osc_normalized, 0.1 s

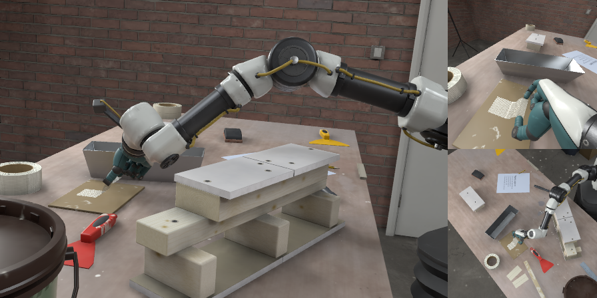R 539 -678 45, 34 -34 -88, -71 -70 0, 26, tips 17 19 107, 17 76 108, 6 45 63, -10 43 56, -22 42 51. Camera 957 383 416, -54 -80 -24, -83 55 6

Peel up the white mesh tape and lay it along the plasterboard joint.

[0.012, -0.011, 0.039, 0.000, 0.000, 0.000, 0.75, 0.000, 0.000, 0.000, 0.000, 0.000, 0.000, 0.000, 0.000, 0.000, 0.000, 0.000, 0.000, 0.000, 0.000, 0.000]
